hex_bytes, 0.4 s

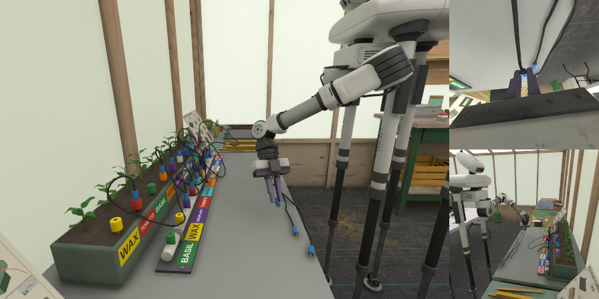R 150 340 608, 10 83 -55, 98 0 18, 13. Base. Camera 413, -1 28 96, 100 2 0

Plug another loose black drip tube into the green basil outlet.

6355E46F56F3ACC5DCFF0800800800
